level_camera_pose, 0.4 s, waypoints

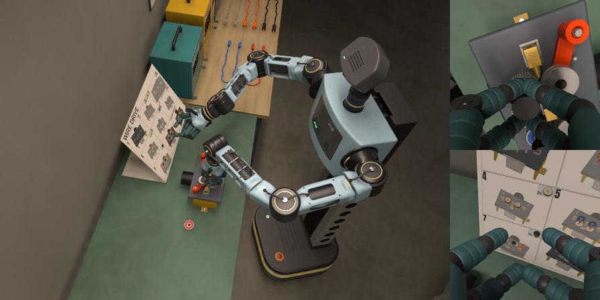R -110 1155 901, -75 65 -14, -19 0 98, 31, tips 19 -23 131, 19 24 131, -19 4 124, -19 -8 127. L 29 1220 724, 0 100 1, -88 -1 47, 0, tips 19 4 130, 19 -6 131, -19 -4 131, -19 6 130. Base. Camera 1349, 5 82 58, 100 -6 0
R472789475425565486481500598031t500500500i500500500m500500500r500500500 L507805431500600501412499547000t500500500i500500500m500500500r500500500 B500500500

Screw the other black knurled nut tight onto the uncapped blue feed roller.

R472789475425565486481500598030t500501500m500495498r500511494 L507805431499600500406500465014t500510501i500490500m500489500r500509501
